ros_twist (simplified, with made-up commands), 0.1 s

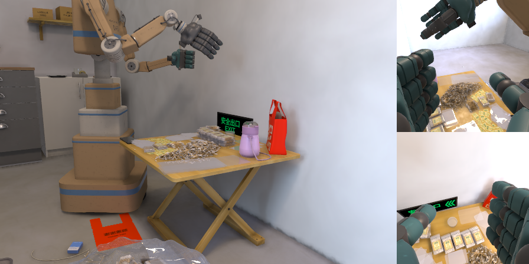R 679 -306 995, 81 18 -56, 25 -97 5, 87, tips 0 -58 180, 43 55 184, 14 55 184, -14 55 184, -43 55 184. L 518 -51 953, 15 -99 -5, -99 -15 4, 87, tips 0 58 181, 43 -55 184, 14 -55 184, -14 -55 184, -43 -55 184. Camera 591 -1979 883, 2 98 -20, 100 -1 1

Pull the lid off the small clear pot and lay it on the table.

right_twist: {linear: {x: 0.146, y: 0.057, z: 0.058}, angular: {x: -0.11, y: 0.52, z: 0.24}}
right_gripper: {position: 0.088}
right_thumb: {thumb_x: 0.000, thumb_y: 0.000, thumb_z: 0.000}
right_index: {index_x: 0.000, index_y: 0.000, index_z: 0.000}
right_middle: {middle_x: 0.000, middle_y: 0.000, middle_z: 0.000}
right_ring: {ring_x: 0.000, ring_y: 0.000, ring_z: 0.000}
right_little: {little_x: 0.000, little_y: 0.000, little_z: 0.000}
left_twist: {linear: {x: 0.037, y: -0.210, z: 0.111}, angular: {x: 0.04, y: -0.12, z: -0.52}}
left_gripper: {position: 0.088}
left_thumb: {thumb_x: 0.000, thumb_y: 0.000, thumb_z: 0.000}
left_index: {index_x: 0.000, index_y: 0.000, index_z: 0.000}
left_middle: {middle_x: 0.000, middle_y: 0.000, middle_z: 0.000}
left_ring: {ring_x: 0.000, ring_y: 0.000, ring_z: 0.000}
left_little: {little_x: 0.000, little_y: 0.000, little_z: 0.000}
